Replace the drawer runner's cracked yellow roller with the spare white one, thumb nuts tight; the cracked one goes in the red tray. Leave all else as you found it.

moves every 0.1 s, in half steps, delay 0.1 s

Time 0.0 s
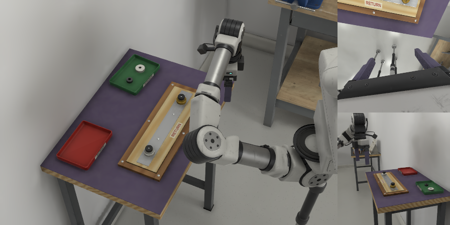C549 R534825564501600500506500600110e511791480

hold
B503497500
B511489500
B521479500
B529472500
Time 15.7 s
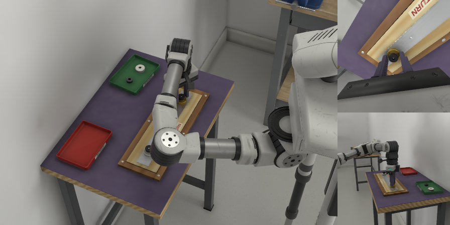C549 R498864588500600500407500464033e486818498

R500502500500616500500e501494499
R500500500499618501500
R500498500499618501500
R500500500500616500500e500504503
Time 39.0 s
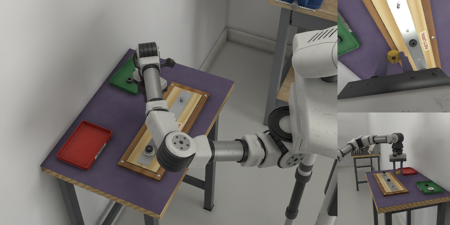C549 R467854570500600500576500435034e493805482

R401500443501490501500
R403500445500490503500
R404500443499488501500
R404500443499488501500
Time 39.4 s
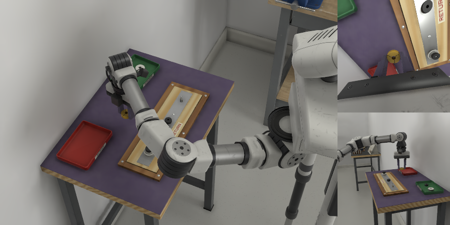C549 R447854558500600500581500441034e493806481

R403502445501490501500
R405508448501490501500
R416520454499492501500
R431530462499494501500
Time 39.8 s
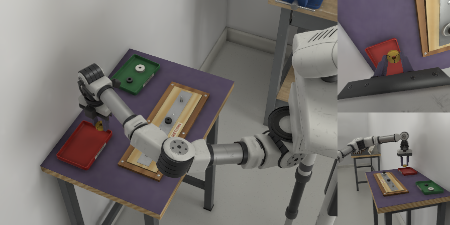C549 R426855546501600500585500448034e491809484

R456536478
R477536489500498503500
R492528497
R499516501
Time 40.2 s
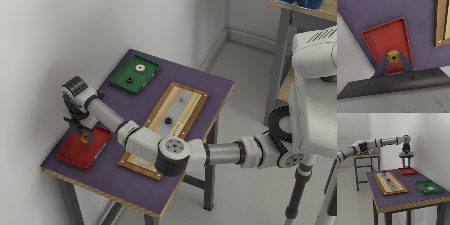C549 R418862542500600500587500450034e490813486

R501508501
hold
hold
hold
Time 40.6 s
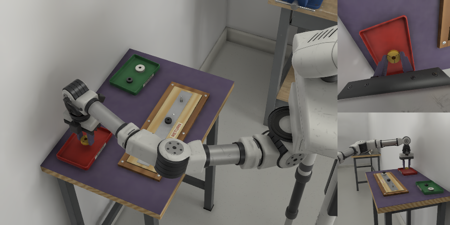C549 R418864542500600500587500450034e490814485

R500500500
R500502500
R500506500
R500510500
R500510500
R499510499
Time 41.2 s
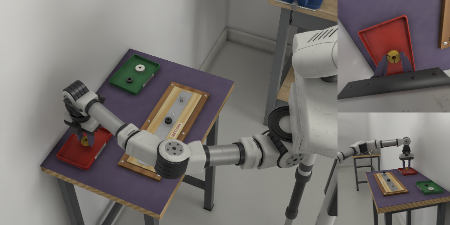C549 R418866542500600500586500450034e489814485

R499512499
R500512500
R500512500
R500510500
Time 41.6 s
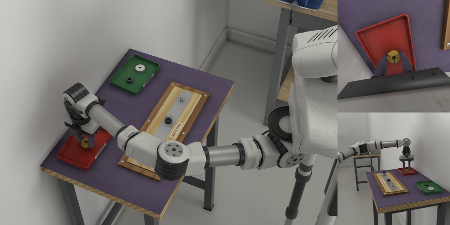C549 R418868542499600500587500450034e489816485

R500510500
R500512500
R500512500
R500510500
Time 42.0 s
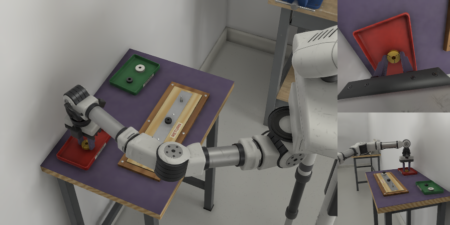C549 R418871542500600500587500450034e489817485

R501508501500500500516
R500500500
hold
hold
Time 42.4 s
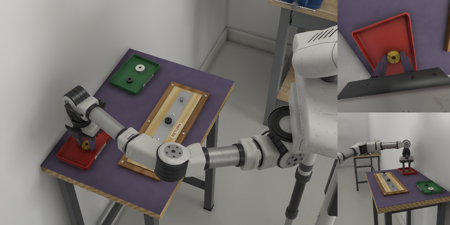C549 R418871542500600500587500450050e489817485

hold
hold
hold
R500484500
R501468501
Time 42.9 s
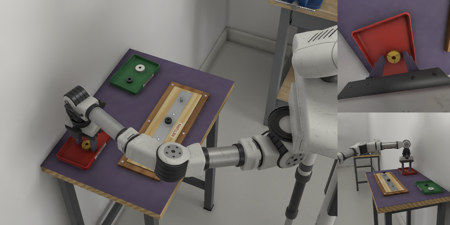C549 R418870542500600500587500450050e489816485

R508450515
R515444532
R528452558
R540468585500500500504
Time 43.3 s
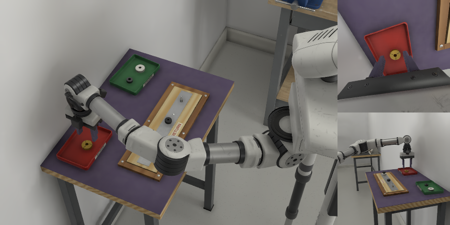C549 R421859548499600500587500450050e489811489

R545484599
R548496602
R548500602
R548500602
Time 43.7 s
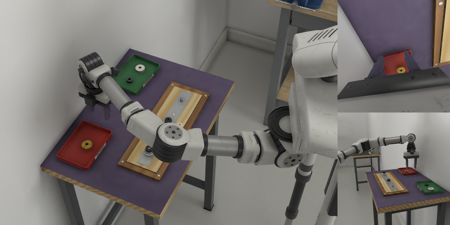C549 R431857570499600500587500450054e488809499

R548500602
R548500602
R548500602
R548500602
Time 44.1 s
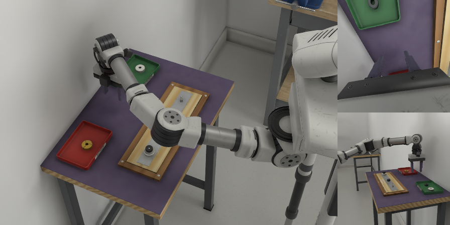C549 R442857591499600500587500450054e488808513

R547502600
R547502600501500499500
R548502602
R547504600
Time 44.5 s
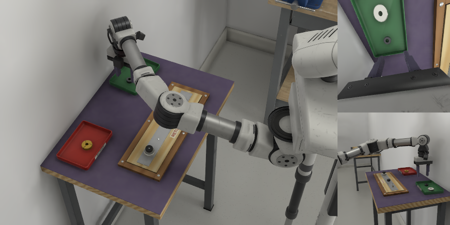C549 R452858613500600500587500450054e490809531

R543512590
R535520576
R522526552
R514528531
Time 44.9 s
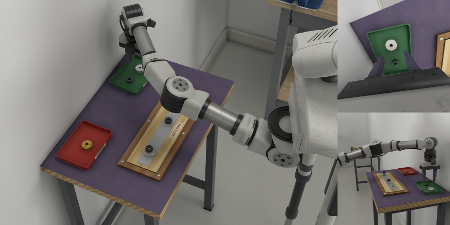C549 R460861629500600500587500450054e495812545

R506524513
R502516506
hold
hold
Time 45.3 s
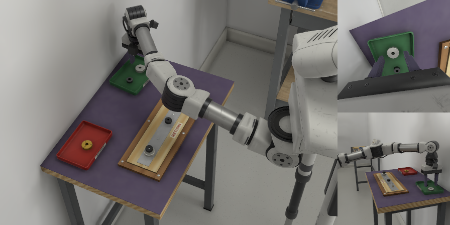C549 R461865631499600500587500450054e495813547

hold
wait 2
R499508501500500500496
R497516503
R499524501
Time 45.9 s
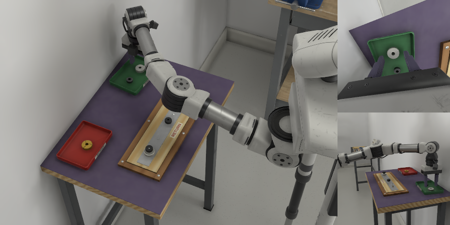C549 R460866631499600500587500450054e495814547

R500524500
R500518500
R499510501
hold
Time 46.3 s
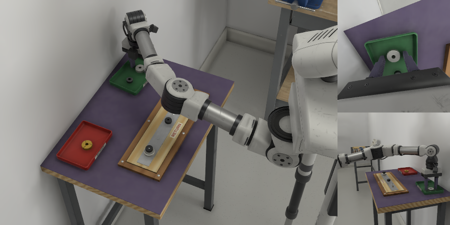C549 R460870631499600500587500450050e494816547

hold
R500500500500500500474
hold
hold
hold
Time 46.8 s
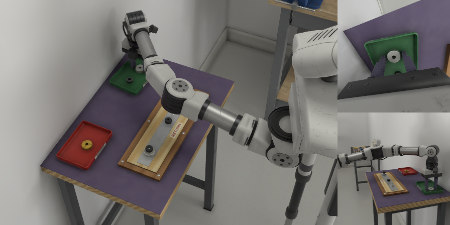C549 R460871631499600500587500450036e494816547

hold
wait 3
R501486499
R501472499
R507450493
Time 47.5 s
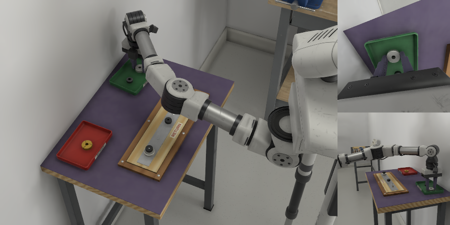C549 R460869631499600500587500450035e495815546

R517440483500502500500
R535444458500504500500
R552458438499506499500e478474418
R564476424499510499500
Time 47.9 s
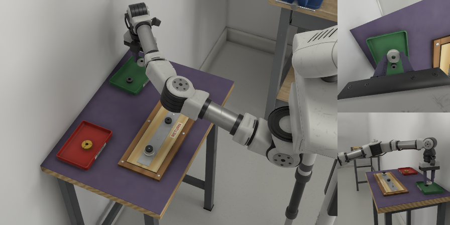C549 R465857625499600500586501448035e492808536

R568492420499512499500
R569500418499514499500
R569500418499514499500
R571502418499514499500
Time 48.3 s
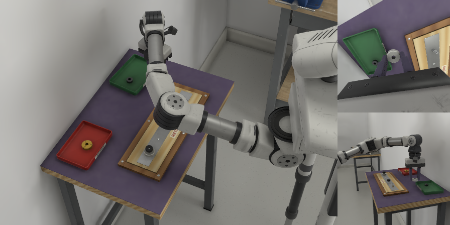C549 R479855608499600500581501441035e489804515

R570504419499512499500
R561506430499510499500
R550508442499508499500
R538512455499506499500
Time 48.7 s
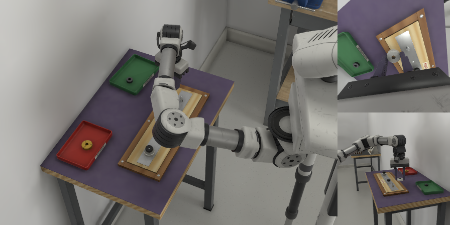C549 R493856593499600501575501434035e490803500

R526514469
R515512484
R506510495
R501506499
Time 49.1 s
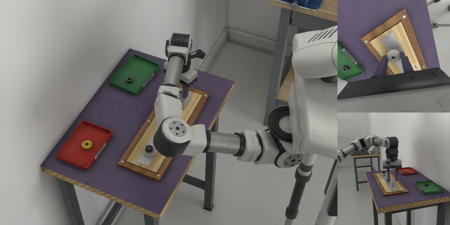C549 R498858587499600500574501433035e490803496

hold
hold
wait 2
R499502501
R500504503
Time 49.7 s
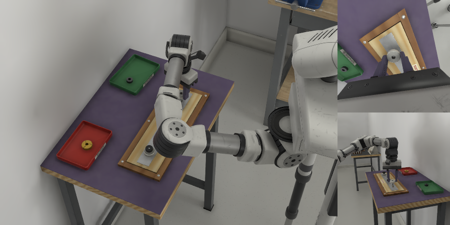C549 R498859587499600500574500433035e490804496

R500506503
R500508500
R500510500e496512501
R500510500
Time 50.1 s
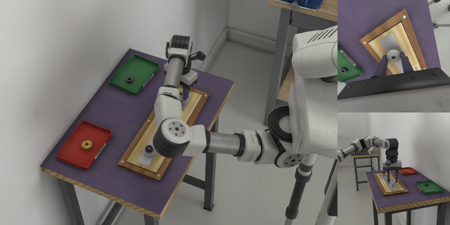C549 R498861587499600500574500433035e490805496

R500510500
R500510500
R500510500
R500510500
